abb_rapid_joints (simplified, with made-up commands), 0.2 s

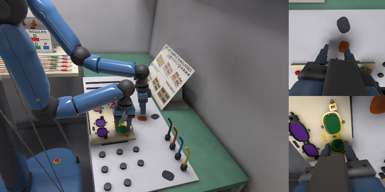R joints -5 3 104 0 -107 -83, 449 -185 843, 0 0 -100, 100 -4 0, 47. L joints -31 34 61 -3 -87 20, 583 -74 858, 14 -3 -99, -20 -98 0, 54. Torso joints 708. Base. Camera 253 -875 1503, 32 78 -54, 95 -30 13
T_ROB_R: MoveAbsJ [-4.6,2.9,103.6,0.3,-106.5,-83.2], v10, fine, tool0;
T_ROB_R: g_MoveTo 46.7;
T_ROB_L: MoveAbsJ [-30.9,33.7,60.9,-2.5,-87.1,19.6], v10, fine, tool0;
T_ROB_L: g_MoveTo 54.2;
Set_torso [707.7];
Set_base [0.0,0.0,0.0];

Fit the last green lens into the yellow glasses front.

T_ROB_R: MoveAbsJ [-4.6,3.0,104.0,0.3,-107.0,-83.1], v20, fine, tool0;
T_ROB_R: g_MoveTo 12.6;
T_ROB_L: MoveAbsJ [-30.9,33.6,61.1,-2.5,-87.1,19.6], v10, fine, tool0;
Set_base [0.2,0.1,0.0];
